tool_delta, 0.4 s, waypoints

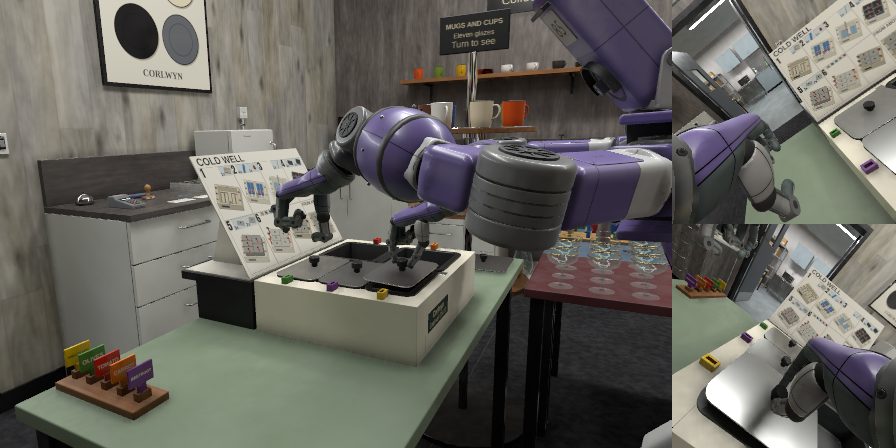R 130 264 957, -17 98 11, -89 -20 42, 10, tips 16 28 124, 15 61 125, 6 45 63, -10 43 55. L -67 184 812, -15 99 8, 86 17 -48, 29, tips 16 -16 107, 16 -78 107, 6 -43 74, -10 -40 66. Base. Camera 426, 0 19 98, 100 2 0

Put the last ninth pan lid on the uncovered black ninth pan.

R504496510500500501490t502515495i502487495m500500500r500500500 L500500500t500501500i500500500m500500499r500500500 B500500500
